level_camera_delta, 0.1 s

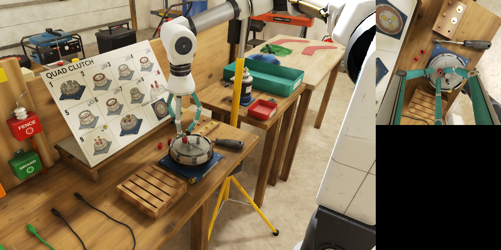R -16 492 729, 2 100 3, 75 0 -66, 27, tips 0 -20 199, 17 10 200, -17 10 199. Base. Camera 591, 0 54 84, 100 0 0

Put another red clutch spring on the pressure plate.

R479509525505508502499t500501500i500501500m500500500 B500500500
